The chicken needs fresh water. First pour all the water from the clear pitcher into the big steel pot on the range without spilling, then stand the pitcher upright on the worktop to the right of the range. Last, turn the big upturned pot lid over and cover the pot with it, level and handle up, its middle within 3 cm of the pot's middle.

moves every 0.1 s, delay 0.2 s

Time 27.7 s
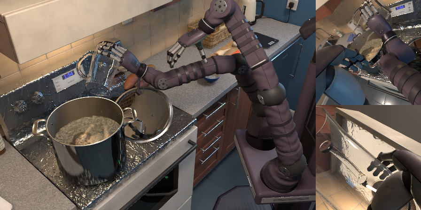C538 R440676557407499536484412456114t504469633i522605638m502604639r484602633l471599622e587688565 L528664529500600500600500505114t515524637i521391641m504391640r487390636l472389618e604680497

hold
hold
hold
hold
hold
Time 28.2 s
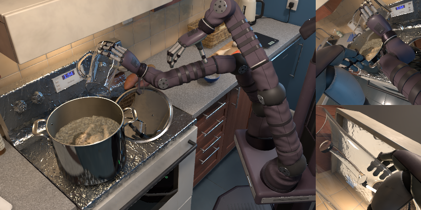C538 R440676557407499536484412456114t504469633i522605638m502604639r484602633l471599622e587688565 L528664529500600500600500505114t515524637i521391641m504391640r487390636l472389618e604680497

R502499501497500501500
R503501502495500501500
R503504504492500501500
R503506506490500502500
R503510509486500503500
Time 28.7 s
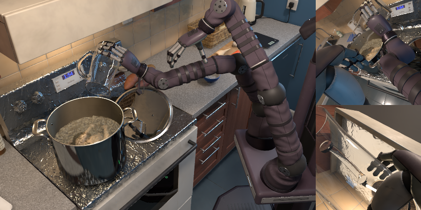C538 R440677558407500536484410458114t504469633i522605638m502604639r484602633l471599622e587688565 L528664529500600500600500505114t515524637i521391641m504391641r487390636l472389618e604680497

R503514511483500503500
R504517513480500503500
R504519514478500504500
R504519513477501504500
R504519512476501504500
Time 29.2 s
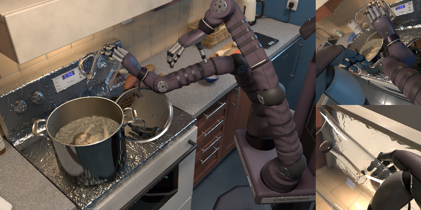C538 R441683562406504535488403479114t504469633i522605638m502603639r484602633l471599622e585689566 L528664529500600500600500505114t515524637i521391641m504391640r487390636l472389618e604680497

R503518512476500504500
R504518512476500504500
R503517510476500504500
R503516509476500504500
R503514509476500504500
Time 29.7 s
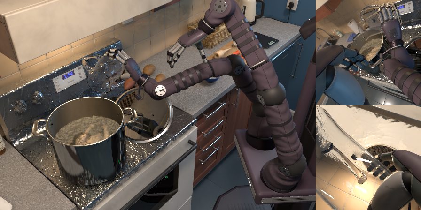C538 R442694568406510533495402517114t504469633i522605638m502603639r484602633l471600622e582690567 L528664529500600500600500505114t515524637i521391641m504391640r487390636l472389618e604680497

R504513510476500504500
R504511511476500504500
R504510510476500504500
R504508511476500504500
R504507511477500504500
